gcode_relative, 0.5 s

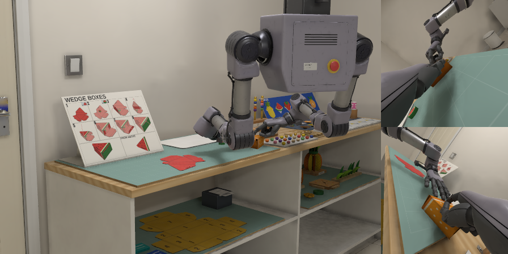R 545 -117 836, 14 39 -91, 30 86 41, 0, tips 33 78 95, 26 110 121, 5 40 64, -11 37 59, -27 36 54. L 520 46 800, 27 -37 -89, -21 88 -43, 27, tips 56 -104 74, 30 -140 101, 5 -152 104, -20 -144 98, -44 -122 85. Base. Camera -1569 935 1297, 94 -31 -17, -31 -95 0

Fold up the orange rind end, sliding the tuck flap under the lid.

T2 G91 G1 X4.4 Y19.4 Z14.0 A1.2 B5.5 C-9.6 S27.9
T2 M100 (index) -0.5 -0.5 -1.4
T2 M100 (middle) 0.0 -3.3 -4.2
